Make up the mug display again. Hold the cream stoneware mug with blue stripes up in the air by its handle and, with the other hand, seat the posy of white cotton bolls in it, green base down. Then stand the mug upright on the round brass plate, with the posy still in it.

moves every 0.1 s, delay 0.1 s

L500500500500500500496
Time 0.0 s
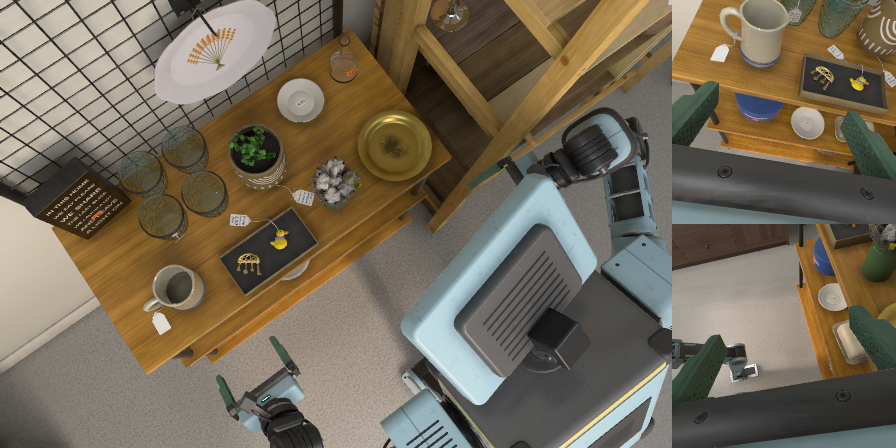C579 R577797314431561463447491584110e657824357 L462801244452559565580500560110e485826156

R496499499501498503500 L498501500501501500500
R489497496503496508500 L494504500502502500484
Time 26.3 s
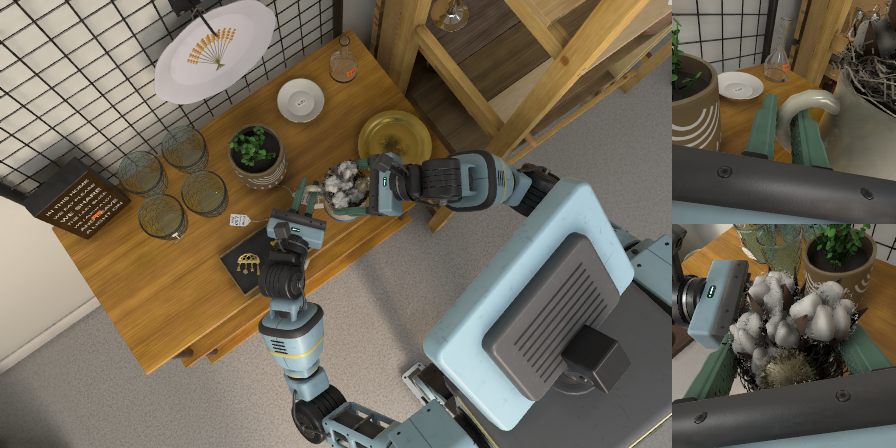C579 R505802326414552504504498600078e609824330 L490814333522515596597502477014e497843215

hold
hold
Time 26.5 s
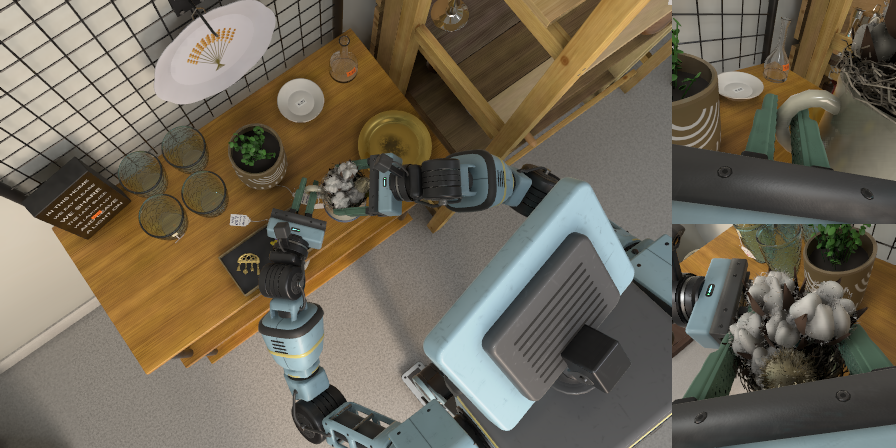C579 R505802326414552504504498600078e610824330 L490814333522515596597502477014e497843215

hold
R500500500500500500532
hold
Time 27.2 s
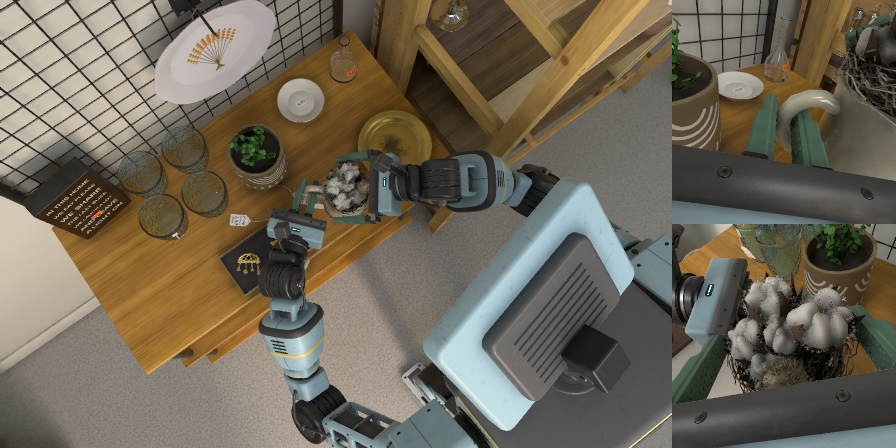C579 R505802326414552504504498600110e610825330 L490814333522515596597502477014e497843215

R503498499
R507496499
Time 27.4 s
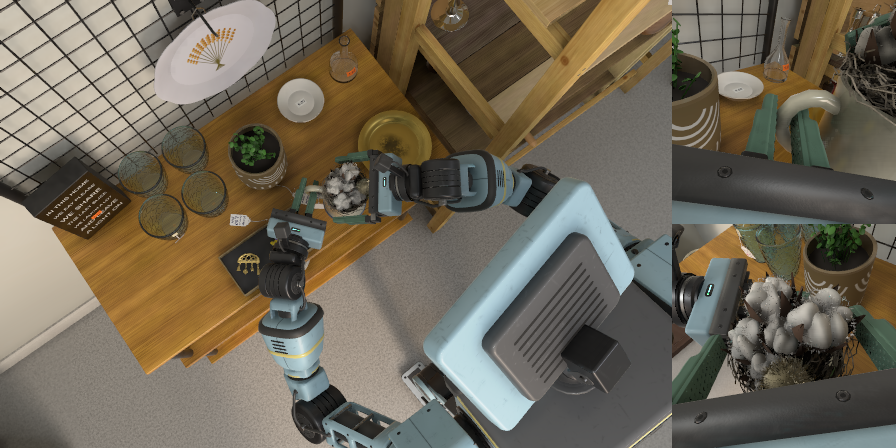C579 R505802326414552504504498600110e610825330 L490814333522515596597502477014e497843215

R514492499
R522487499
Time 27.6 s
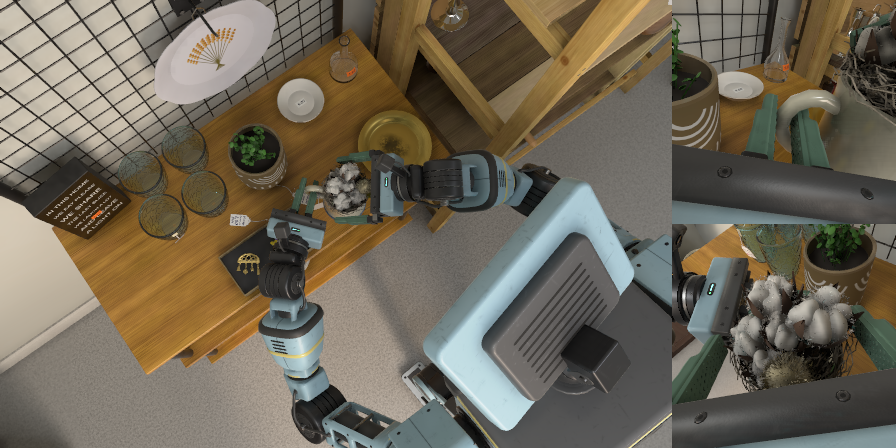C579 R507801326415552504504498600110e611825331 L490814333522515596597502477014e497843215

R529481498
R535477496
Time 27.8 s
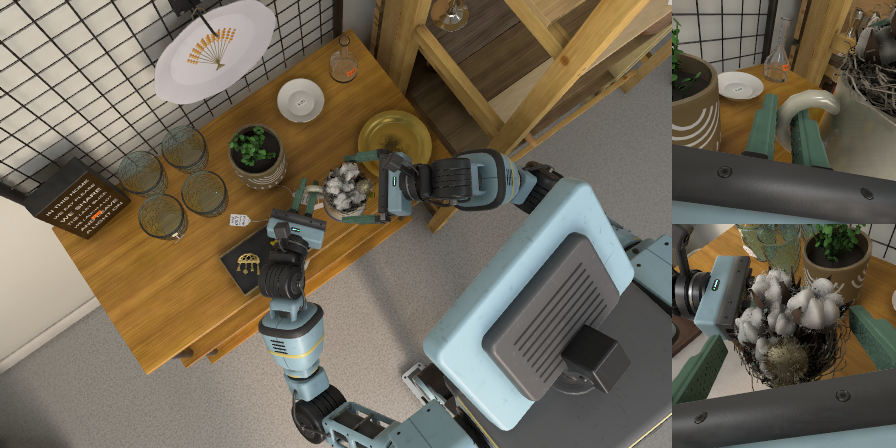C579 R511799326414552504504498600110e612824332 L490814333522515596597502477014e497843215

R537475491500502501500 L501499501
R537473486499504502500 L504500504
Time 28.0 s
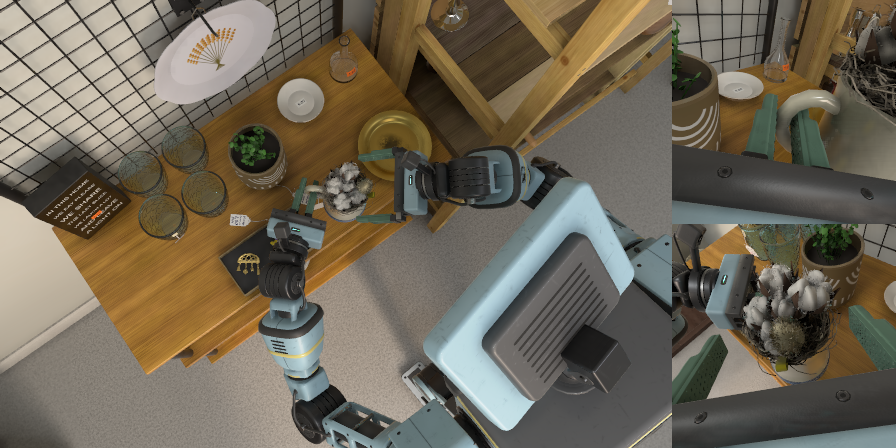C579 R518794325414551504504498600110e615824334 L490814333522515596597502477014e497843215

R533473482499505502500 L508501508500499499500
R529475481500505502500 L512502513500497499500
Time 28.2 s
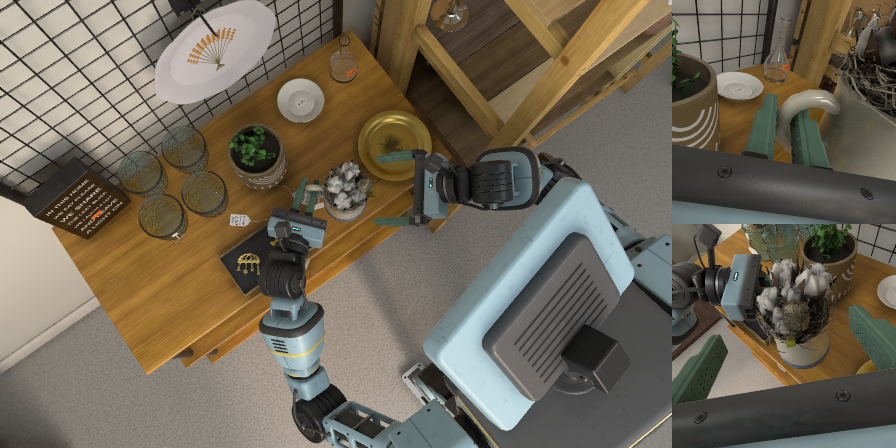C579 R528787321413550507508499600110e616821337 L491815334522515596597502477014e498843217

R522480483500505502500e498485508 L516503519500496499500
R515486488499504502500e504482513 L521504524500496499500
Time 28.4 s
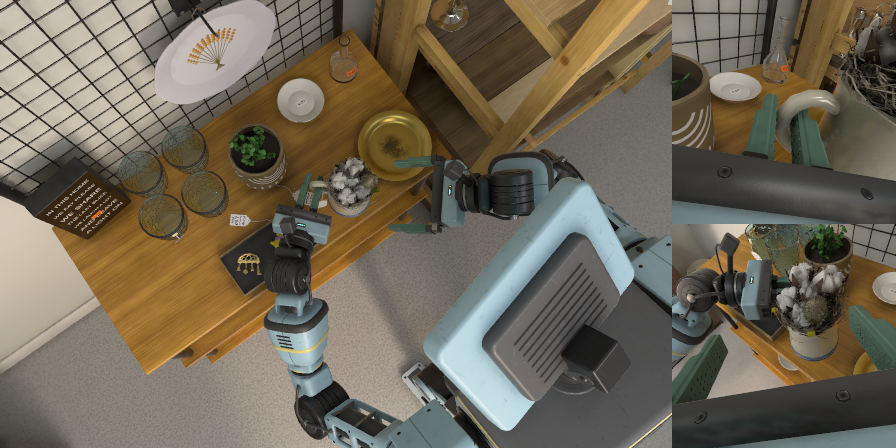C579 R533783318413549510511499599110e615820337 L493815336520515597598502479014e499843218

R508492494e506485512 L525505528500495499500
R503497498 L527506530500495499500
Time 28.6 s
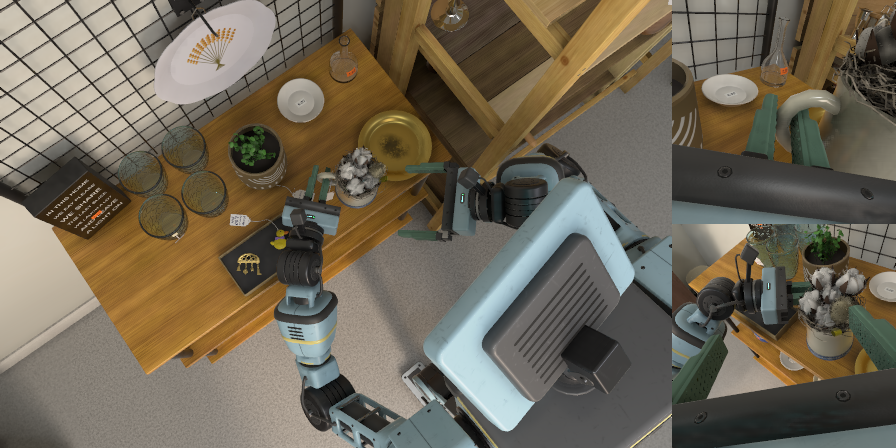C579 R536779315413547513514500599110e616816340 L497816342517515597598502482014e503844222

R501499499 L527505530500495499500
L526507529500495499500
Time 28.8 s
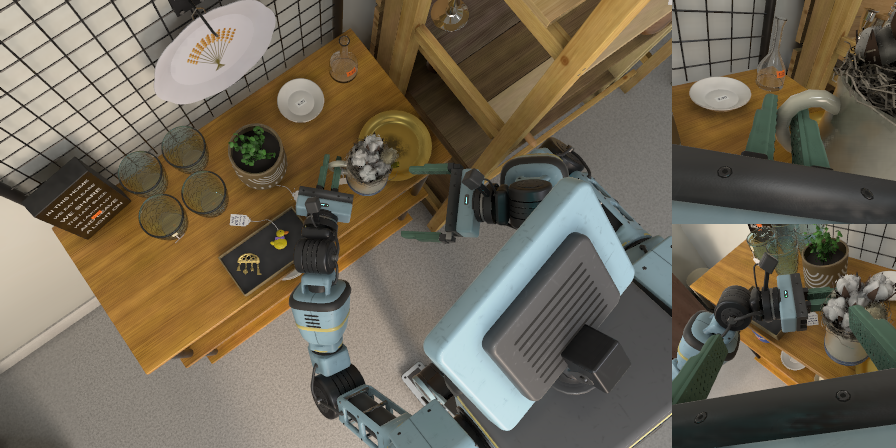C579 R537779315413547513515500599110e617815341 L502818348513515598599502486014e508846228

L524508527500495500500
L522509525500496500500
